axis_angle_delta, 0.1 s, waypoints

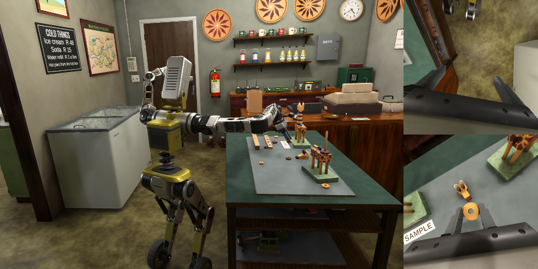R 349 -604 132, 7 -50 -86, -99 -14 0, 36. L 448 191 368, 0 0 -100, 0 100 0, 110. Base. Camera -1117 -907 635, 81 50 -30, 52 -86 -5

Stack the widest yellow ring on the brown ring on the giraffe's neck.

right position: -3.2 -3.2 2.9; rotation: 0.13 0.14 -0.98 1.1; gripper: 3.2
base: 0.0 0.0 0.0
